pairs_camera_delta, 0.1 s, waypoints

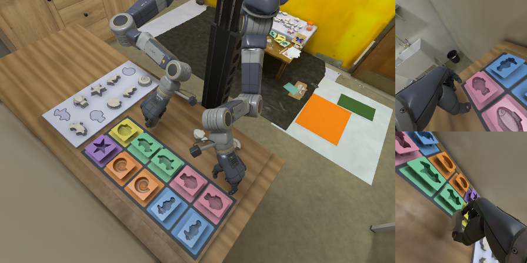R -176 -43 853, -25 38 89, -63 64 -45, 27, tips 15 17 124, 15 75 125, 6 45 65, -10 42 57, -22 41 52. L 85 175 711, -17 62 77, -66 -65 38, 37, tips 15 -11 124, 15 -82 126, 6 -44 74, -10 -40 65, -22 -39 59. Base. Camera 783, 6 -53 -84

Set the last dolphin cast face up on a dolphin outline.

R: position x=-102 y=-16 z=-10 rotation rx=+1.3 ry=-9.5 rz=-14.8 grip=-15 thumb thumb_x=+0 thumb_y=+7 thumb_z=-1 index index_x=+0 index_y=-7 index_z=-1 middle middle_x=+0 middle_y=+0 middle_z=+0 ring ring_x=+0 ring_y=-1 ring_z=+1 little little_x=+1 little_y=-1 little_z=+1 | L: position x=+41 y=-89 z=+80 rotation rx=+2.8 ry=+9.0 rz=+6.3 grip=+3 thumb thumb_x=+0 thumb_y=+3 thumb_z=+0 index index_x=+0 index_y=-3 index_z=+0 middle middle_x=+0 middle_y=+0 middle_z=+1 ring ring_x=+0 ring_y=+0 ring_z=+1 little little_x=+1 little_y=+0 little_z=+0 | base forward=+0 left=-1 turn_left=+0.0
